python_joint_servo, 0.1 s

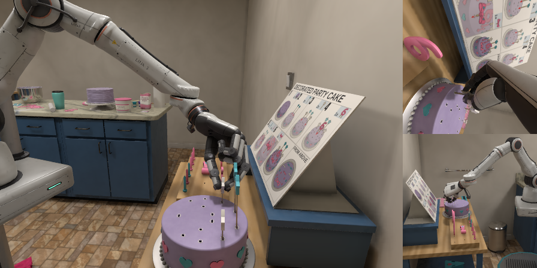R joints -33 32 96 -87 57 39, 705 184 1016, 16 -67 -73, 97 23 0, 4, tips 21 52 177, 34 77 178, 8 78 178, -14 58 87, -30 57 79. Torso joints 571. Camera 827 -350 1306, -32 91 -28, 94 33 2
arm.servo_j([-0.573, 0.553, 1.673, -1.527, 0.995, 0.679])
arm.gripper.move(0.004)
arm.move_thumb(0.021, 0.052, 0.177)
arm.move_index(0.034, 0.077, 0.178)
arm.move_middle(0.008, 0.078, 0.178)
arm.move_ring(-0.014, 0.058, 0.087)
arm.move_little(-0.030, 0.057, 0.079)
torso.move(0.571)

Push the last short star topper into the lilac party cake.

arm.servo_j([-0.572, 0.557, 1.676, -1.533, 0.991, 0.691])
arm.gripper.move(0.000)
arm.move_thumb(0.021, 0.054, 0.177)
arm.move_index(0.034, 0.076, 0.178)
arm.move_middle(0.008, 0.076, 0.177)
arm.move_ring(-0.014, 0.058, 0.088)
